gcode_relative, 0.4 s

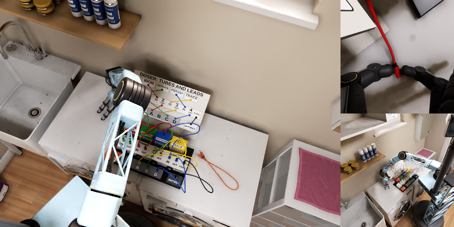R 619 529 5, -12 -11 -99, -94 32 8, 14, tips 0 -20 157, 30 125 157, 0 18 160, -30 125 157. Base. Camera 169 -161 1401, 39 28 -88, 64 -76 5

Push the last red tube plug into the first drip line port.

G91 G1 X-1.0 Y-0.2 Z1.2 A0.0 B0.0 C0.0 S4.7
M100 (thumb) 0.0 5.1 -0.9
M100 (middle) 0.0 -4.9 0.0
